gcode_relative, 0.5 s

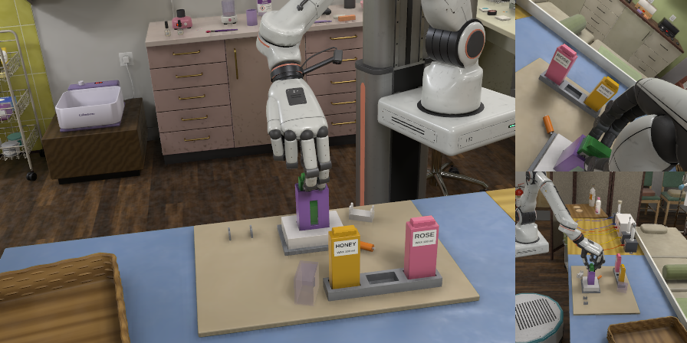R 283 -574 973, 4 1 -100, 94 -34 3, 20, tips 21 44 177, 33 86 178, 9 85 177, -14 61 79, -31 59 72. Base. Camera 1193 -1130 1516, -81 39 -44, 46 88 -7

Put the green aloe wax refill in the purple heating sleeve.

G91 G1 X-0.4 Y0.9 Z0.6 A0.0 B0.0 C0.0 S29.3
M100 (thumb) -0.7 -16.9 3.6
M100 (index) 0.7 10.6 1.9
M100 (middle) 0.5 10.3 2.4
